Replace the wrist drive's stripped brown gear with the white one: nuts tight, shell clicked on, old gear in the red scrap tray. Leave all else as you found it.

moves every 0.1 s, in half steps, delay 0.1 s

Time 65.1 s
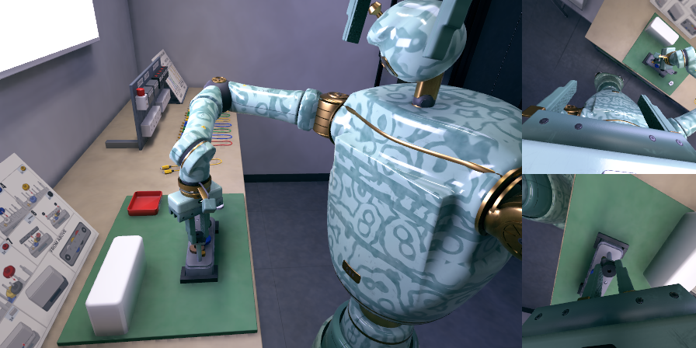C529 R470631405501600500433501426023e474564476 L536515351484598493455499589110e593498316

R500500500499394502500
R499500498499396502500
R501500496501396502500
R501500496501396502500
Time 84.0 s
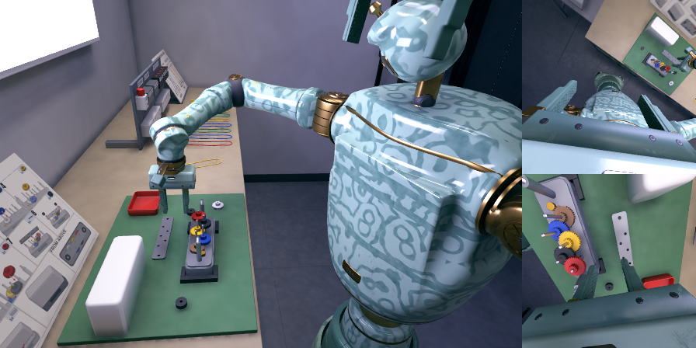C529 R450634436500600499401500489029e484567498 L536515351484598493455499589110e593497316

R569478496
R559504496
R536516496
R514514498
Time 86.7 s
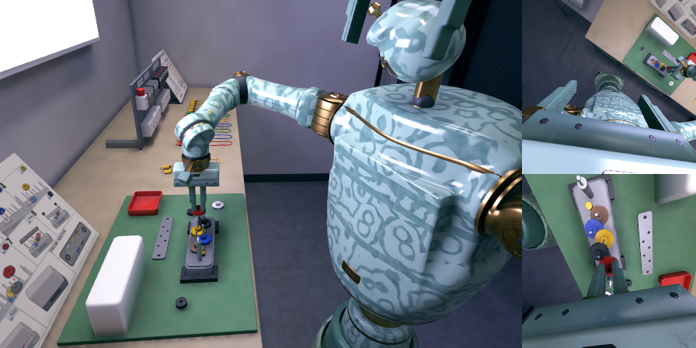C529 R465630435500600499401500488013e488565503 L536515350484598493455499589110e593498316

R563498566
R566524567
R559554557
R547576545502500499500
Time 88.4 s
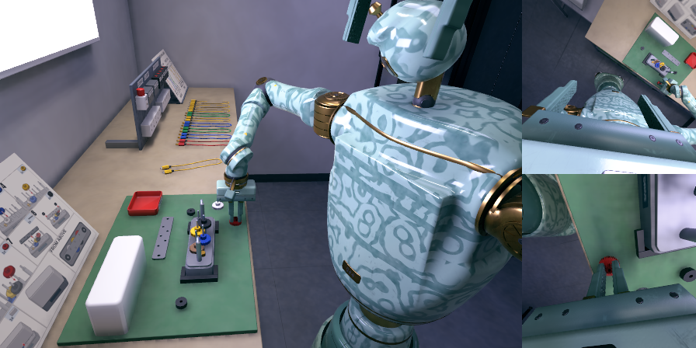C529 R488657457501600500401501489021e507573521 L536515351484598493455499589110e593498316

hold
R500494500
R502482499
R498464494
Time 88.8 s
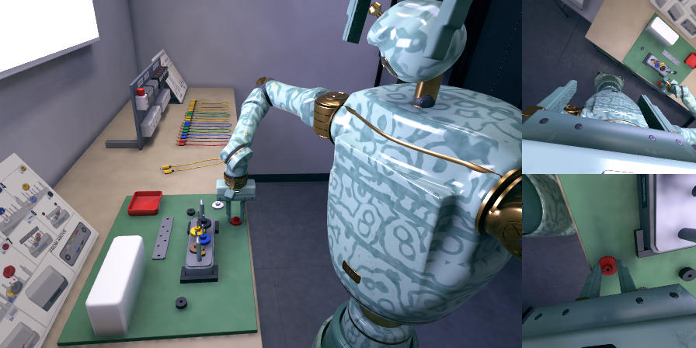C529 R488656457501600500401501488028e507573521 L536515351484598493455499589110e593498316

R489444484
R482430474
R478426465
R472428458
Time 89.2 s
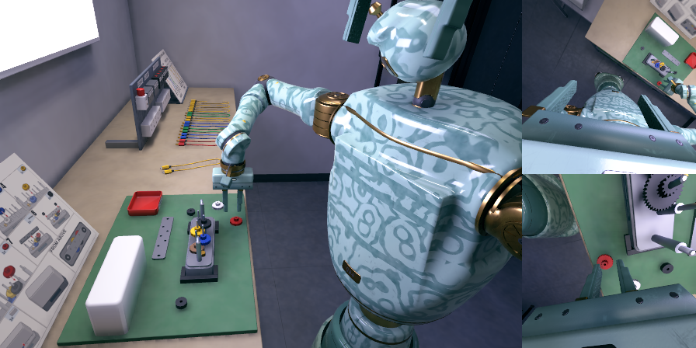C529 R485643453500600500401500488028e507571521 L536515351484598493455499589110e593498316

R468434451e448476462
R461446442e441470452
R455466433
R454488432
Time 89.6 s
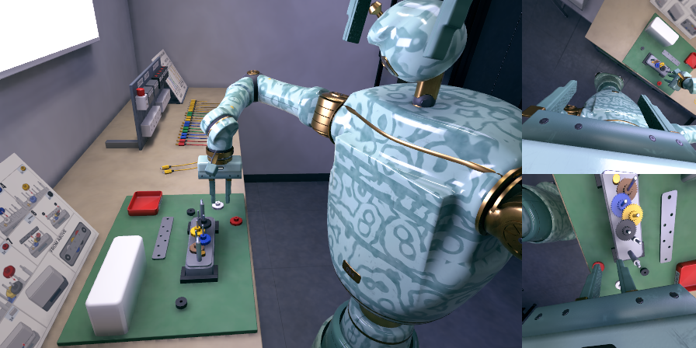C529 R477630442500600500401500488028e496567513 L536515351484598493455499589110e593498316

R458506437
R472520458498500501500
R487528483
R497526497
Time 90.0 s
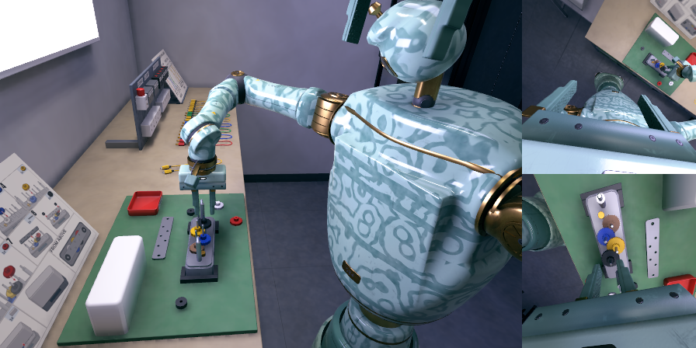C529 R469632430501600500401501488028e485565500 L536515350484598493455499589110e593498316

hold
R502502501
hold
hold
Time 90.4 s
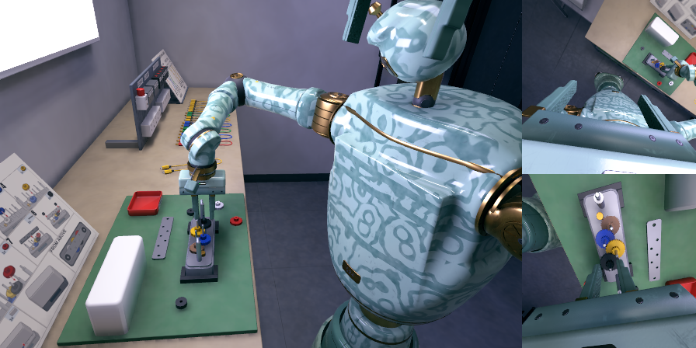C529 R469635430500600500401500488028e485566499 L536515350484598493455499589110e593498316

hold
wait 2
R500512500
R500522500
R500518500
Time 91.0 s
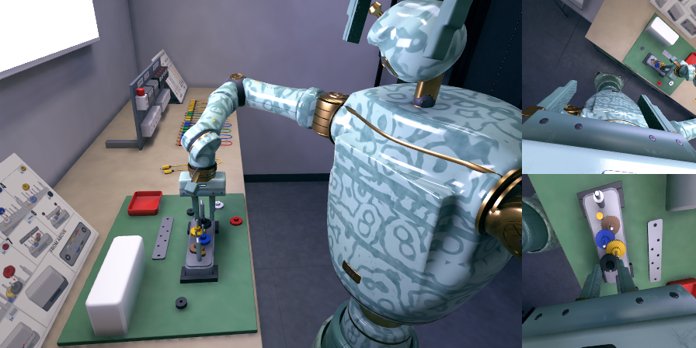C529 R469637430500600500401500488028e485567499 L536515351484598493455499589110e593498316

R501512502
hold
hold
R500498500500500500480
hold
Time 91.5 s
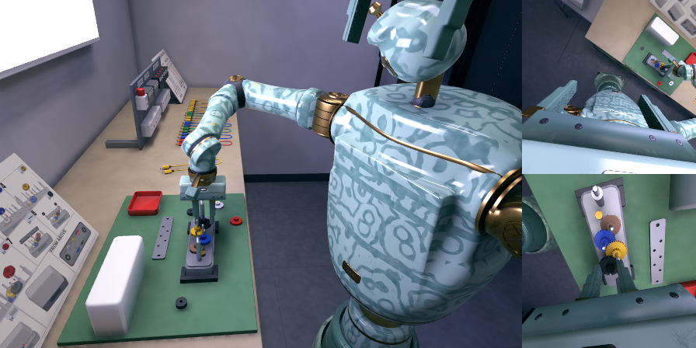C529 R469639430500600500401500488028e485568499 L536515351484598493455499589110e593498316

R502500499
hold
R504498501
R504484501
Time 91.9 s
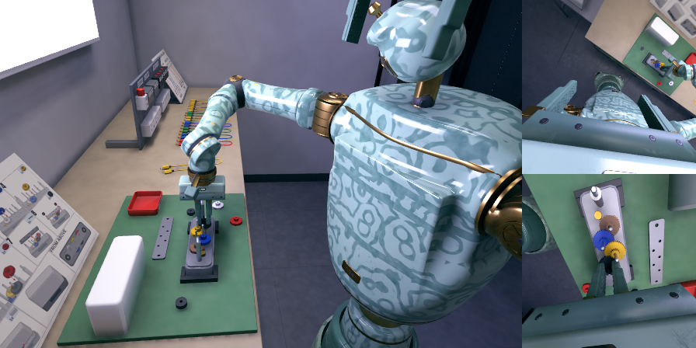C529 R469639430500600500401500488013e485568499 L536515351484598493455499589110e593498316

R504466501
R504452501
R511450501
R543464505
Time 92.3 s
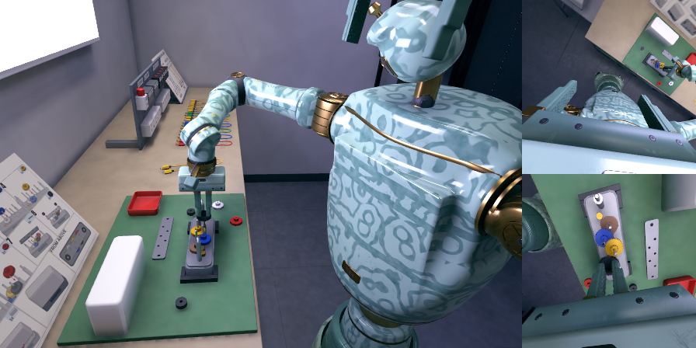C529 R469631430500600499401500488013e485566500 L536515350484598493455499589110e593498316

R571486508
R573532509e510508514
R564574507
R551592505
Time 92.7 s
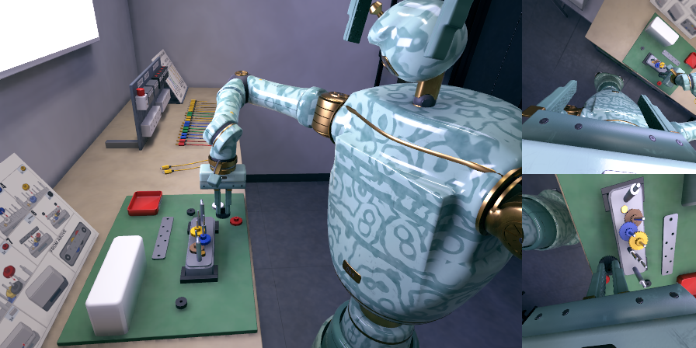C529 R483633432500600500401500488013e488565503 L536515351484598493455499589110e593497316

R540596504
R525580501
R513560501
R504538501
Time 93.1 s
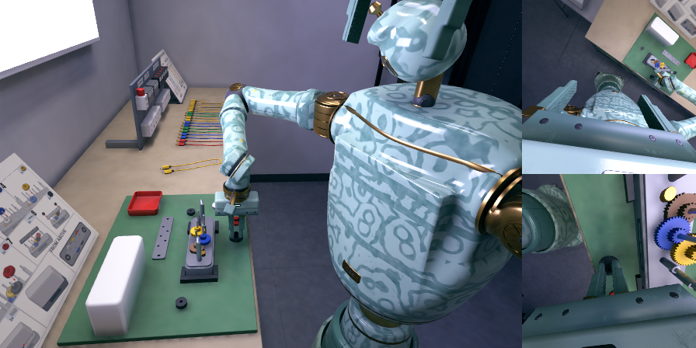C529 R491652433501600500401501488013e487574501 L536515351484598493455499589110e593497316

R500520500
R500508500
hold
hold
hold
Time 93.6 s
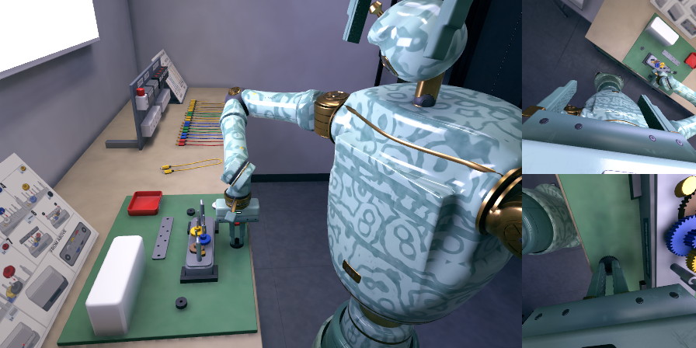C529 R491656433501600500401501488013e486576501 L536515351484598493455499589110e593497316

R500500500
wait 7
R500500500500500500515
hold
hold
hold
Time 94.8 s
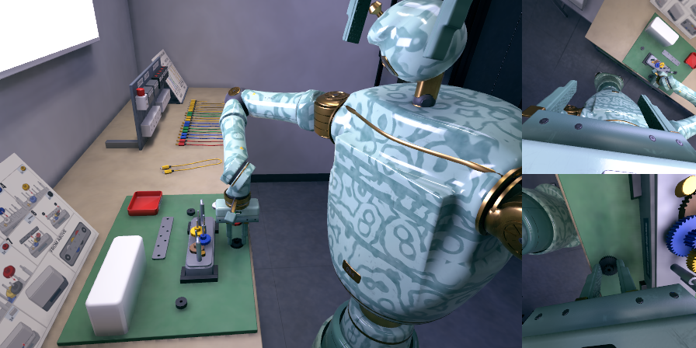C529 R491657433501600500401501488028e486576501 L536515351484598493455499589110e593497316

R500496500
R500486500
R500472500
R491446498
R480424495
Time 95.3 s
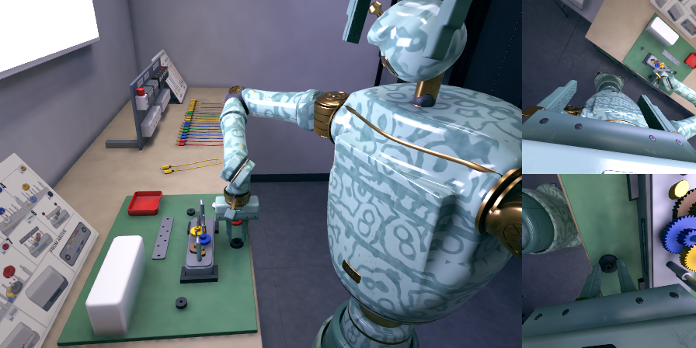C529 R491653433501600500401501488028e487575501 L536515351484598493455499589110e593497316

R470412489
R461414486
R441428481
R427450476e481472474
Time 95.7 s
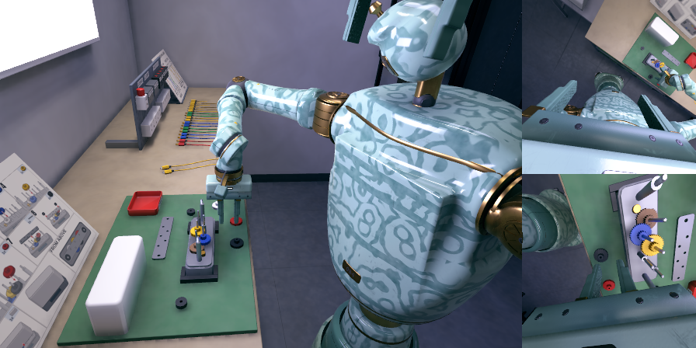C529 R484636431500600500401500488028e487568502 L536515351484598493455499589110e593497316

R422480473e476482465
R429510476e478498465
R457534485
R488544495
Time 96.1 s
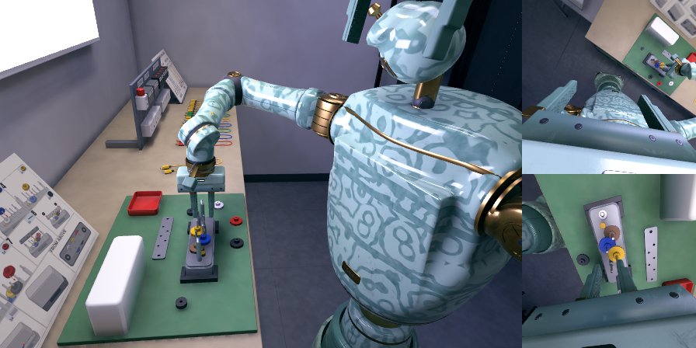C529 R468631425501600500401501488028e482565495 L536515350484598493455499589110e593498316

R500530500
hold
hold
R502500501
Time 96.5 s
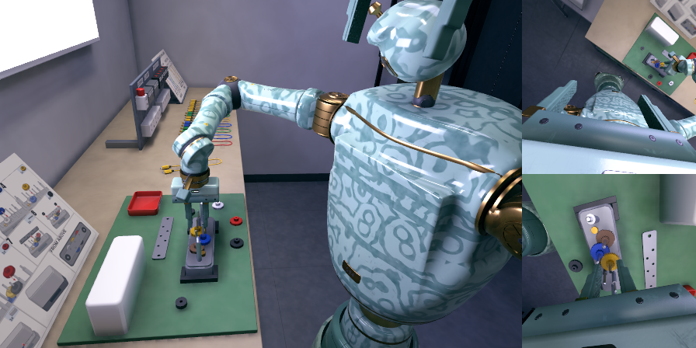C529 R466637425501600500401501488028e481567494 L536515351484598493455499589110e593498316

hold
hold
hold
R500512500
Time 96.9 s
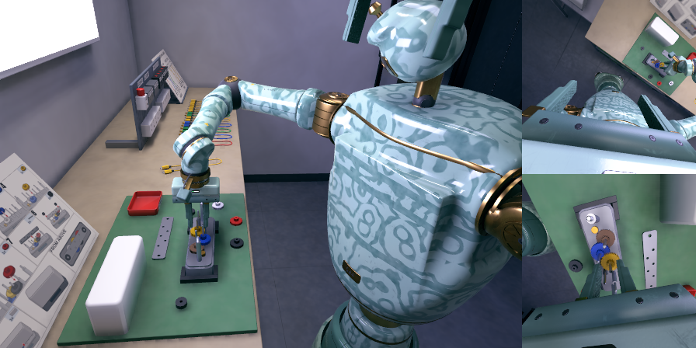C529 R466637425500600500401500488028e481568494 L536515351484598493455499589110e593498316

R501522502
R501520502
R500512500
hold
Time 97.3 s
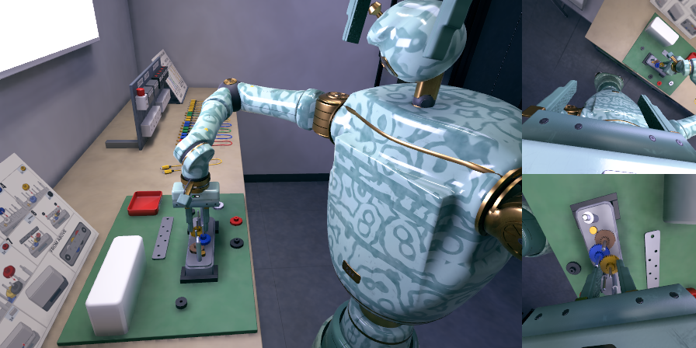C529 R466641425501600500401501488028e481569494 L536515351484598493455499589110e593498316

hold
R500498500500500500480
hold
hold
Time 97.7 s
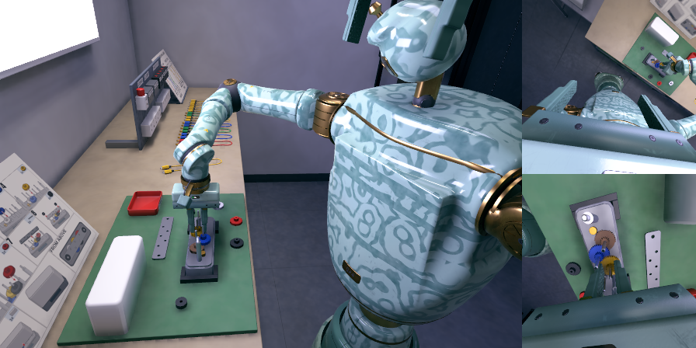C529 R466641425500600500401500488013e481569494 L536515351484598493455499589110e593498316

R504500501
R504496501
R504478501
R504458501
R504444501
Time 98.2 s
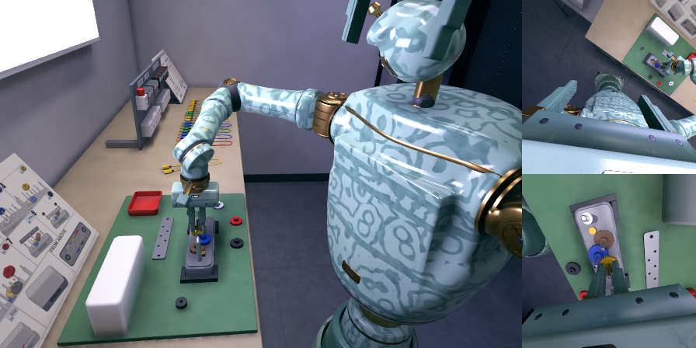C529 R466639425500600500401500488013e481569494 L536515350484598493455499589110e593498316

R510438497
R535452482
R562470462
R576498450500500500500e480498464
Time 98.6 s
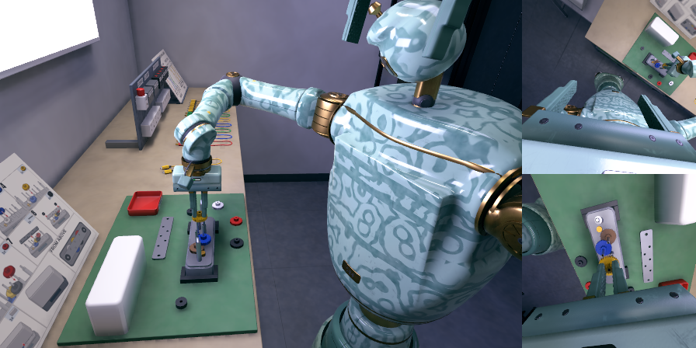C529 R469628423500600500401500488013e482564494 L536515351484598493455499589110e593498316

R580524449e476508451
R571554456e477526452
R557576464e481542453
R545588469e485554454
